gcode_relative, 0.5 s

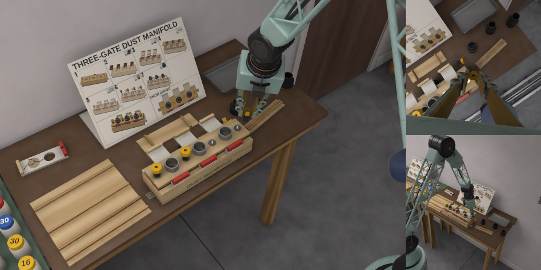R 695 -104 155, 22 -10 -97, -68 -73 -8, 28. Camera 69 573 1117, 50 -40 -77, -61 -79 1

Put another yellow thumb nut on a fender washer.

G91 G1 X-0.8 Y39.4 Z10.9 A-5.2 B-4.5 C1.4 S18.8
